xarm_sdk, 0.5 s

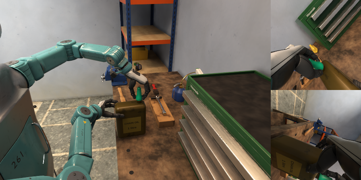R 406 310 157, 89 22 -41, -21 98 7, 64, tips 14 6 124, 19 86 125, 2 86 125. L 506 317 223, -1 1 -100, -99 15 1, 25, tips 15 -26 124, 24 -66 125, 6 -66 125. Camera 391 -407 652, 12 87 -47, 99 -14 -2
right.set_servo_cartesian([405.7, 310.4, 156.6, 169.8, 65.5, -177.4])
right.set_gripper_position(571)
right.move_thumb(13.8, 6.5, 124.4)
right.move_index(19.2, 85.6, 125.2)
right.move_middle(2.1, 86.3, 125.1)
left.set_servo_cartesian([505.8, 316.8, 223.0, 179.6, 0.3, -98.7])
left.set_gripper_position(220)
left.move_thumb(14.5, -26.0, 124.2)
left.move_index(23.9, -66.1, 125.2)
left.move_middle(5.7, -65.6, 125.1)

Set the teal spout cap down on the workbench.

right.set_servo_cartesian([405.8, 310.4, 149.4, 169.5, 64.8, -177.6])
right.set_gripper_position(439)
right.move_thumb(24.8, 50.5, 114.4)
right.move_index(20.2, 58.4, 121.4)
right.move_middle(3.1, 72.3, 123.0)
left.set_servo_cartesian([507.4, 317.2, 223.2, 179.9, -0.1, -42.7])
left.set_gripper_position(90)
left.move_thumb(16.9, -40.4, 120.8)
left.move_index(23.0, -59.7, 123.6)
left.move_middle(6.0, -59.1, 122.7)
